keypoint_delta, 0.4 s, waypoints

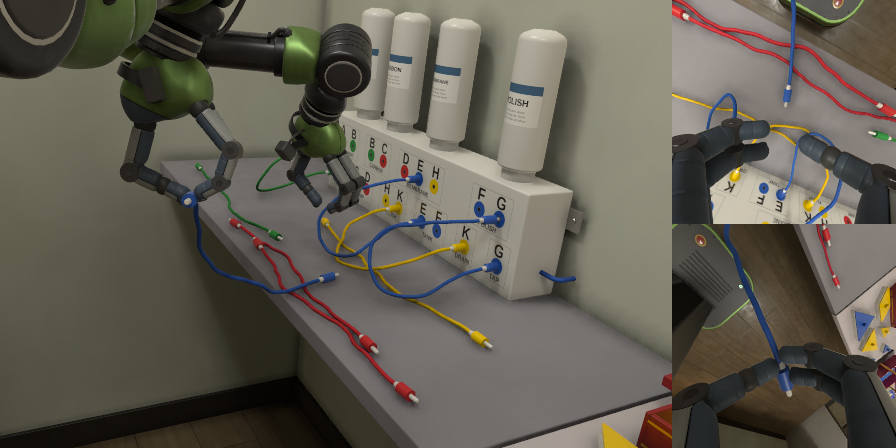R -122 213 628, 32 93 -19, 94 -33 -3, 3, tips 0 -13 129, 12 4 131, -12 11 131. L 15 315 952, 21 98 4, -72 13 68, 26, tips 0 22 129, 12 -21 130, -12 -21 130. Base. Camera 436, 3 34 94, 100 -9 0

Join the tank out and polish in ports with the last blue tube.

R500500500505499500497502500t500506497i500495497m500496498 L513577484481500503472509506t500500500i500500500m500500500 B500500500
